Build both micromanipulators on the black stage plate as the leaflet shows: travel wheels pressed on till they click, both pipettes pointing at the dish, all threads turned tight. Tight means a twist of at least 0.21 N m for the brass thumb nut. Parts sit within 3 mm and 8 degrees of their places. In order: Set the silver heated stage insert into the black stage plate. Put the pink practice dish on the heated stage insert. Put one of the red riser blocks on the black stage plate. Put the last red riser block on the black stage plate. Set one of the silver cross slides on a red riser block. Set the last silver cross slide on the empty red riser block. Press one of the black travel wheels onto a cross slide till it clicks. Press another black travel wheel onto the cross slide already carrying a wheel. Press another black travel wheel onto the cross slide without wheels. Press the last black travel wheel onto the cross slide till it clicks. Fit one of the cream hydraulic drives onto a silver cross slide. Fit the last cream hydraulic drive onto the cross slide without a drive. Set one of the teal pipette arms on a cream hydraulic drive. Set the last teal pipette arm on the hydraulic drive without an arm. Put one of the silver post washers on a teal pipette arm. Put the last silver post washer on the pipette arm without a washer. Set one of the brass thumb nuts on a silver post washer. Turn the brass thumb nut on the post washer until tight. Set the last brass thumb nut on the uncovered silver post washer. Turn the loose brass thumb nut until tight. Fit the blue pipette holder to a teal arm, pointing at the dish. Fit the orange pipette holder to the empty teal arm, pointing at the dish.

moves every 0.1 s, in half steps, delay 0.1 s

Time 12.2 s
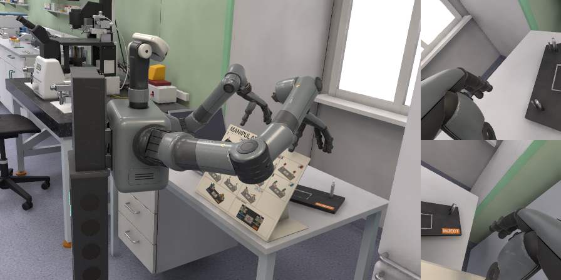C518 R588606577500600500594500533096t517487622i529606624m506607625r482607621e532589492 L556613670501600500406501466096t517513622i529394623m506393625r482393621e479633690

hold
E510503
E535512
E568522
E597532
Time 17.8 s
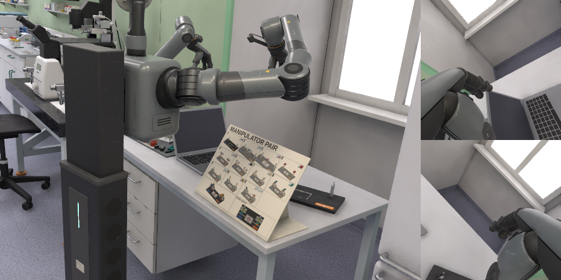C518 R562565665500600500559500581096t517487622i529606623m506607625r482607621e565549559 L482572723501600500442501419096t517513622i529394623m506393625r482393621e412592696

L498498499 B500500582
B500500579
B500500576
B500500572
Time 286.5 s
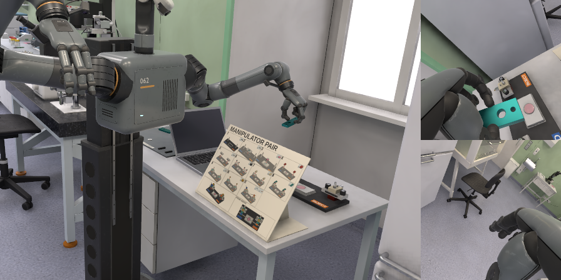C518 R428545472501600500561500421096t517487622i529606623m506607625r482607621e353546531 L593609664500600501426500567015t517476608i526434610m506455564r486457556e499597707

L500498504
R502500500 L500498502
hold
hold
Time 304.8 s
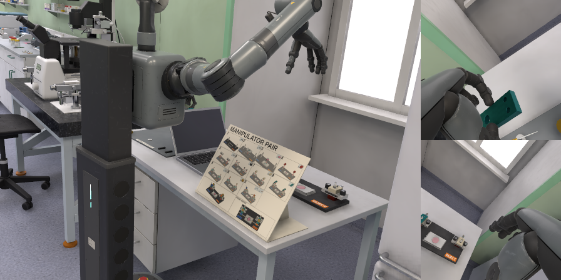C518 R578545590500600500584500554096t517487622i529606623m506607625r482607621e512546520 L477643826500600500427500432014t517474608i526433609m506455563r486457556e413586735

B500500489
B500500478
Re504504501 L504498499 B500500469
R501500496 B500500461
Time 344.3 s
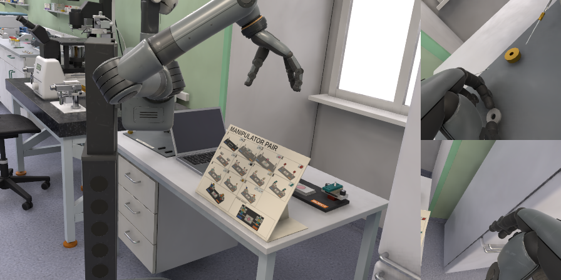C518 R543545518500600500600500499096t517487622i529606623m506607625r482607621e449546495 L458672815499600501415500447009t517472608i525439609m506456566r487459559e413603721

L538404476499498499500
L556390465
L567390460m500499499r500499499
L573394457500498500500
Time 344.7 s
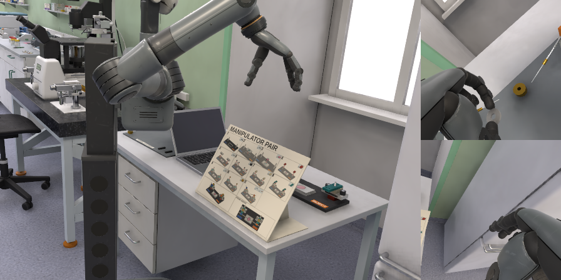C518 R543545517500600500600500499096t517487622i529606623m506607625r482607621e449546495 L469650808500600501416500446009t517472608i525439609m506456564r487458557e405599719

L575396457
L578398454497498500500
L583400453
L583408453
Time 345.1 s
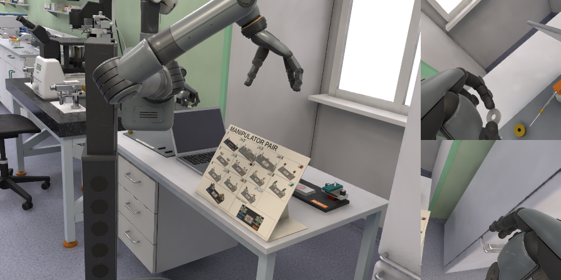C518 R543545518500600500600500499096t517487622i529606623m506607625r482607621e449546495 L486627798500600500417500445009t517472608i525439609m506455563r486457557e405594722

L578416454499500499500
L564436463
L546458472e515480521
L526478486500500500500
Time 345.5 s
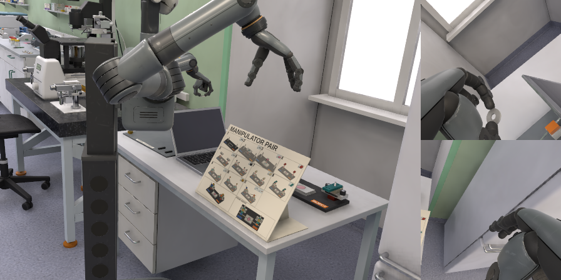C518 R543545517500600500600500499096t517487622i529606623m506607625r482607621e449546495 L500613790500600500417500445009t517472608i525439609m506455563r486457557e409590727

hold
hold
hold
B500500498
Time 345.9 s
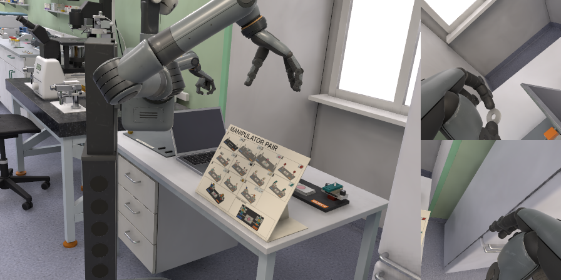C518 R543545518500600500600500499096t517487622i529606623m506607625r482607621e450546495 L501612789500600500417500445009t517472608i525439609m506455563r486457557e409589728

B500500490
B500500477
R499500499 L503498497 B500500462
R499500496 B500500449
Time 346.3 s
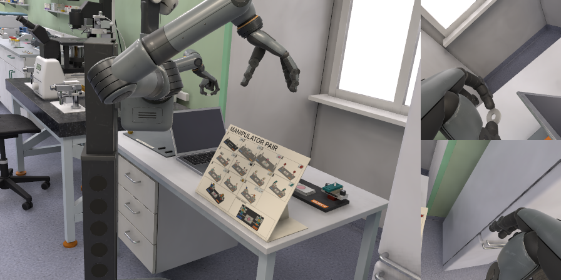C518 R537545512500600500600500493096t517487622i529606623m506607625r482607621e443546494 L512612785500600500414500450009t517472608i525439609m506455563r486457557e416589729

B500500439
L501500498 B500500432
R498500499 L501500498 B500500428
B500500425
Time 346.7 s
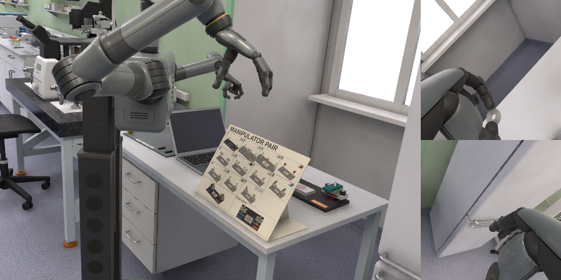C518 R512545492500600500596500471096t517487622i529606623m506607625r482607621e419546496 L549612764500600500404500470009t517472608i525439609m506455563r486457557e440589732

Lt502495497 B500500424
B500500426
B500500431
B500500439
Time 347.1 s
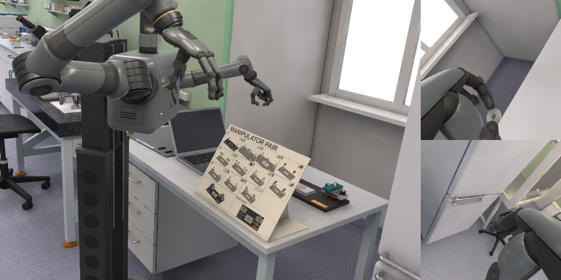C518 R487545480500600500589500453096t517487622i529606623m506607625r482607621e394546503 L576612740500600500401500489009t518472608i525439609m506455563r486457557e466589728

B500500448
B500500460
R501500502 L500500502 B500500473
L499500504 B500500486
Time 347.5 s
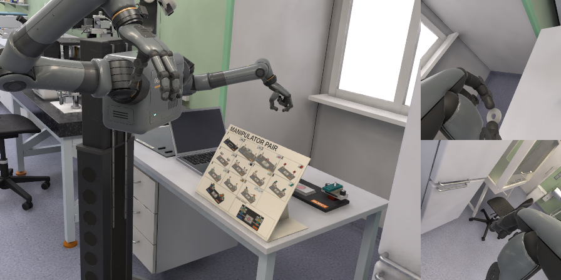C518 R470545475501600500582500442096t517487622i529606623m506607625r482607621e381546510 L591612722500600500400500502009t518472608i525439609m506455563r486457557e481589724

R504500501 L497500506
hold
L500502500
hold
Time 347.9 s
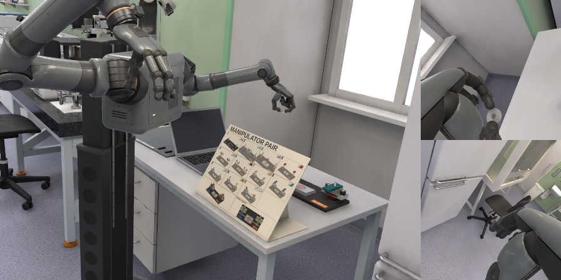C518 R470545475500600500581500442096t517487622i529606623m506607625r482607621e380546510 L592612721500600500400500503009t518472608i525439609m506455563r486457557e481589724

hold
L500498498
L505496485
L512494468500498500500
L524498439
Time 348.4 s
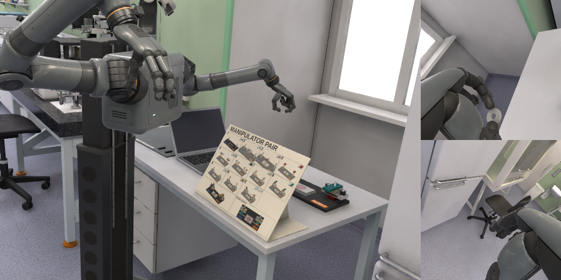C518 R470545475500600500581500442096t517487622i529606623m506607625r482607621e380546510 L593612718500600500400500502009t518472608i525439609m506455563r486457557e482589724

L537504413
L546512395
L549520389500498500500
L549528389
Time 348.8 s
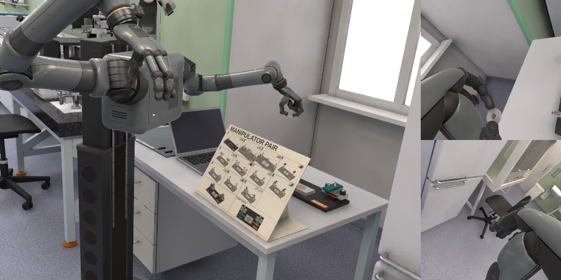C518 R470545475500600500581500442096t517487622i529606623m506607625r482607621e380546510 L600613700500600500400500502009t518472608i525439609m506455563r486457557e493587722

L549532391500498500500
L549536391500498500500
L548540393500496498500
L550544393
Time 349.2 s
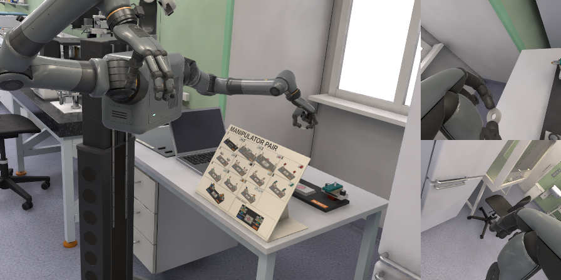C518 R470545475500600500581500442096t517487622i529606623m506607625r482607621e380546510 L611621676499600501400499500009t518472608i525439609m506455563r486457557e509587716

L550546393498498498500
L548550395
L548554397498498500500
L547558399
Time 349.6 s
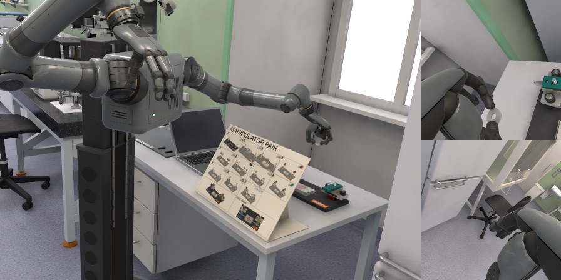C518 R470545475500600500581500442096t517487622i529606623m506607625r482607621e380546510 L622631653499600500400499498009t518472608i525439609m506455563r486457557e524595702

L545562401500498498500
L540568408
L535570421
L522562449
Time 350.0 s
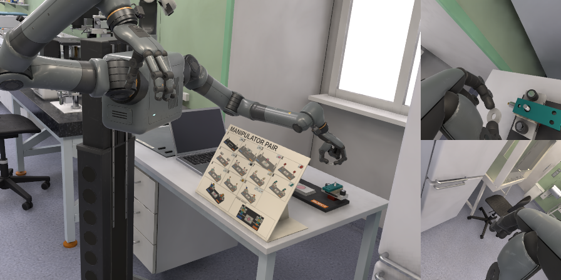C518 R470545475500600500581500442096t517487622i529606623m506607625r482607621e380546510 L632646631499600501400499497009t518472608i525439609m506455563r486457557e534602683

L511548474
L504528491
L500510498
hold
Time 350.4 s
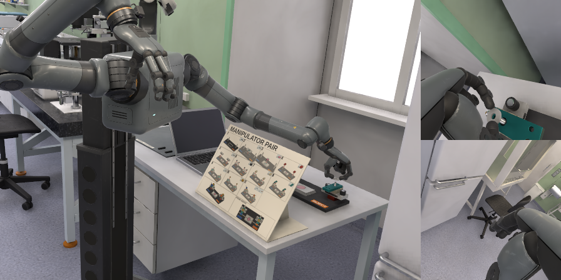C518 R470545475500600500581500442096t517487622i529606623m506607625r482607621e380546510 L634653628500600501400500497009t518472608i525439609m506455563r486457557e534604679

hold
hold
L498502500498498500500
hold
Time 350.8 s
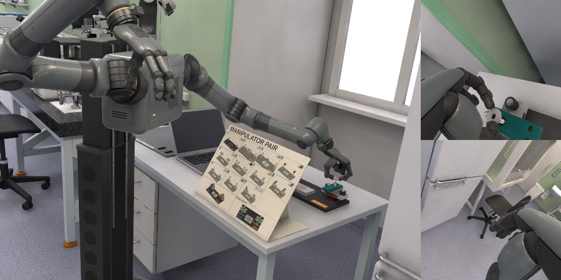C518 R470545475500600500581500442096t517487622i529606623m506607625r482607621e380546510 L634653628500600500400500496009t518472608i525439609m506455563r486457557e534604679

L500504500
L500506500
L500508500
L500508500
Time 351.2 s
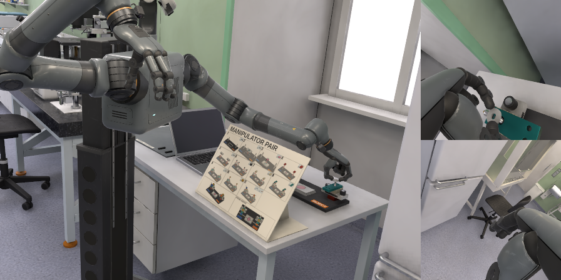C518 R470545475500600500581500442096t517487622i529606623m506607625r482607621e380546510 L634654628500600500400500496009t518472608i525439609m506455563r486457557e534604679

L500508500
L500508500
L500510502
L500510500
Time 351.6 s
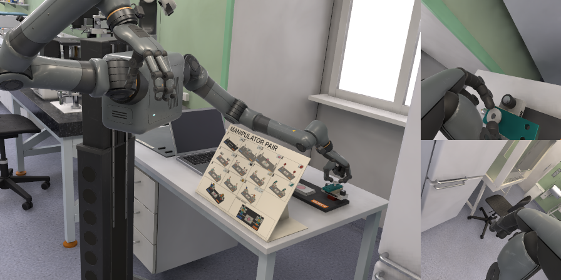C518 R470545475500600500581500442096t517487622i529606623m506607625r482607621e380546510 L634657628500600500400500496009t518472608i525438609m506455563r486457557e534605678

L500512500
L500510500
L500510500
L500510500
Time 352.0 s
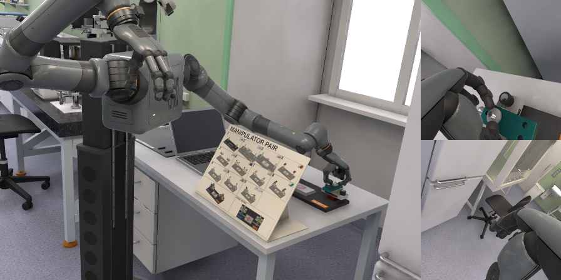C518 R470545475500600500581500442096t517487622i529606623m506607625r482607621e380546510 L634659628500600500400500496009t518472608i525439609m506455563r486457557e533606677

hold
hold
L500500500500500500500
hold
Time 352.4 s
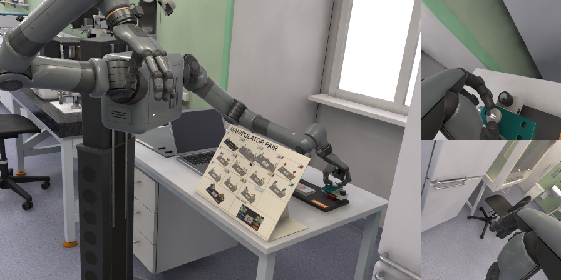C518 R470545475500600500581500442096t517487622i529606623m506607625r482607621e380546510 L634659627500600500400500496009t518472608i525438609m506455563r486457557e533606677

hold
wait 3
Lt501497499i500504498
Lt500499500i500501500
Lt500501500i500499500
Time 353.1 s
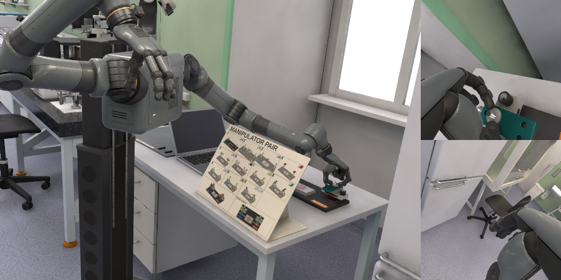C518 R470545475500600500581500442096t517487622i529606623m506607625r482607621e380546510 L634659627500600500400500496010t518473608i525438609m506455563r486457557e533606677

Lt500502500i500498500
Lt500503500i500497500
Lt500504500i500496500m500500501
Lt500506500i501494500m500501505r500501504
Lt500504500m500500506r500501505
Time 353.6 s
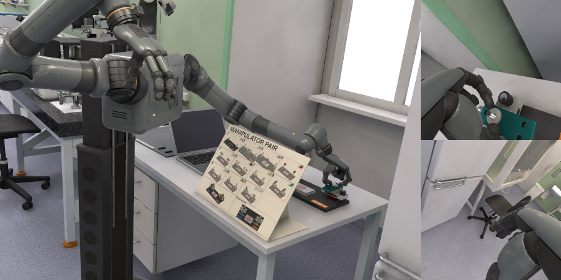C518 R470545475500600500581500442096t517487622i529606623m506607625r482607621e380546510 L634659628500600500400500496016t518477608i526434609m506455565r487458558e533606677

Lt499500500m500500506r500501505
Lm500500506r500501505
L500494500t500498500m500501505r500501505
L500482500
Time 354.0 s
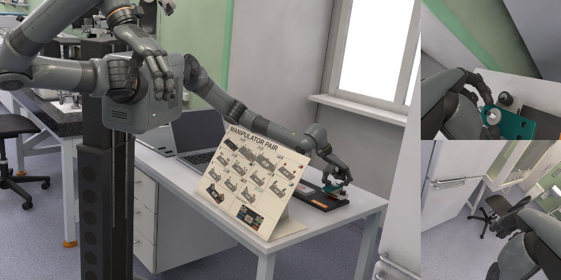C518 R470545475500600500581500442096t517487622i529606623m506607625r482607621e380546510 L634658627500600500400500496018t517478608i526431609m506456573r487459565e533606678

L500470500m500500502
L500466500
L500474500
L500486500
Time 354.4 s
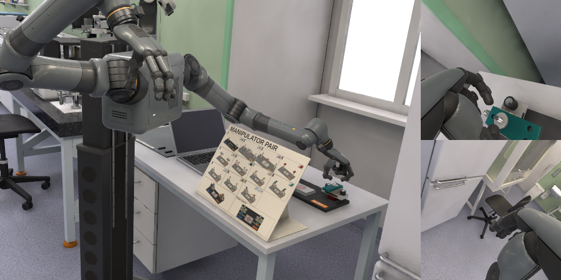C518 R470545475500600500581500442096t517487622i529606623m506607625r482607621e380546510 L634652627501600500400501496017t517477608i526431609m506456575r487460566e534604679

hold
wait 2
Lt500502503i500496505m500500503
Lt499510511i501486513m500496520
Lt499524515i502473515m500475541
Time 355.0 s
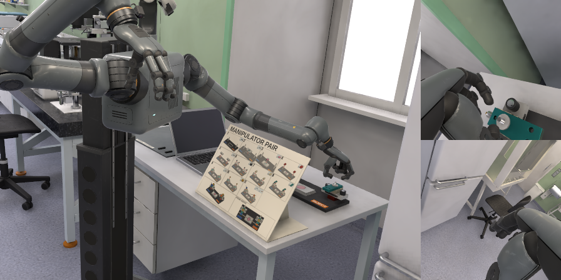C518 R470545475500600500581500442096t517487622i529606623m506607625r482607621e380546510 L634652628500600500400500496020t517478610i526428613m506456577r487460566e534604679

Lt500529510i502471508m500451543
Lt501524503i502483501m500444526
Li501492498m500465507
Lt500506499m500482500
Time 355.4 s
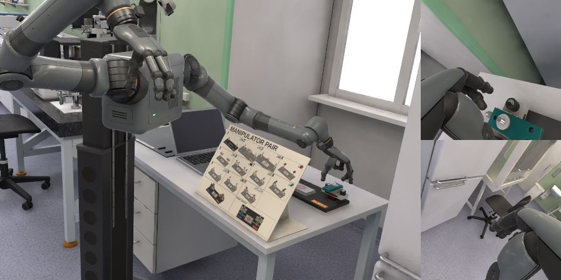C518 R470545475500600500581500442096t517487622i529606623m506607625r482607621e380546510 L634652628500600500400500496096t517511623i529398625m506400625r487460566e534604679

hold
hold
hold
hold
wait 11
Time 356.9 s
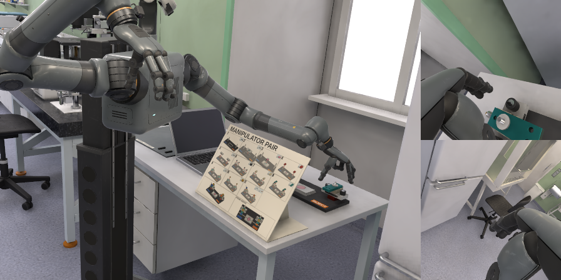C518 R470545475500600500581500442096t517487622i529606623m506607625r482607621e380546510 L634652628500600500400500496096t517513622i529396624m506393625r487460566e534604679

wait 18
L497472504t500491502i500502501m500503500
L493444513t500485502i499508501m500508500
L484424540t500483501i499511500m500511499
L473422568t500488500i499511500m500511500
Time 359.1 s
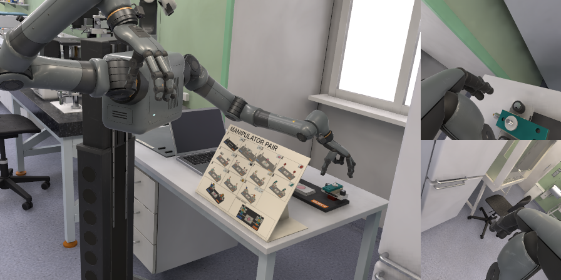C518 R470545475500600500581500442096t517487622i529606623m506607625r482607621e380546510 L631640633501600500400501496076t517497624i528406625m506403624r487460566e533602684

L460432592t500489500i499510500m500512500
L450446607t500492500i499511500m500512500
L444460614500498502500t500490500i499510500m500512500e436466594
L442468615t500494500i499509500m500511500
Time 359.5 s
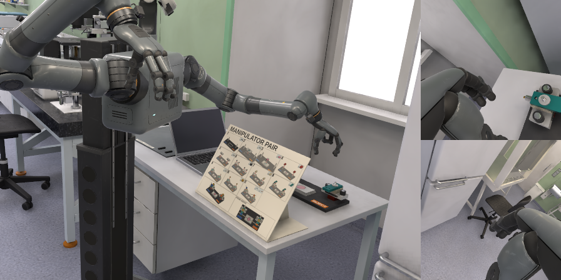C518 R470545475500600500581500442096t517487622i529606623m506607625r482607621e380546510 L622630653501600499400501495053t517487624i527418625m506416624r487460566e522596703

L440472613500496502500i500505500m500505500
L438474613t500502500i500501500m500501500
L434476614502496502500t500497499i500502499m500502499
L432476611502496502500t500499500i500501500m500502500
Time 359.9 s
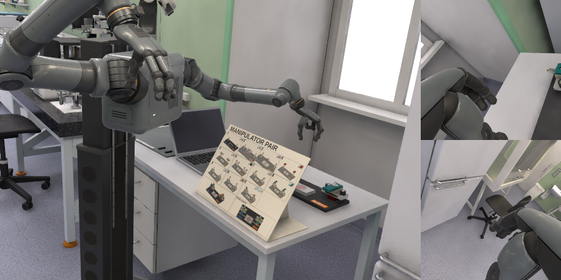C518 R470545475500600500581500442096t517487622i529606623m506607625r482607621e380546510 L609624678501600499400501493046t517484624i526423625m506422624r487460566e504589718

L430476611502494502500t500498500i500502500
L430478611500494502500t499500500i500500501
L428478611500494502500i500500499
L427478610502494500500i500499500
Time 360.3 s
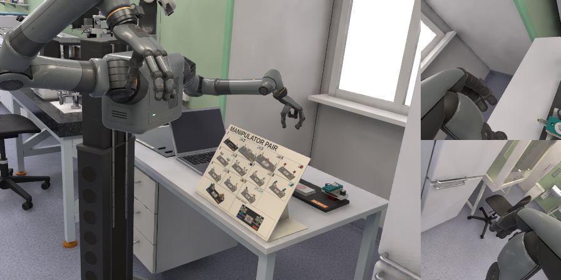C518 R470545475500600500581500442096t517487622i529606623m506607625r482607621e380546510 L592618704501600499401501488043t517483623i526424625m506423625r487460566e484590723

L423476608502494500500
L421476607500494502500
L419476605500492502500
L419478605502492502500i500501500
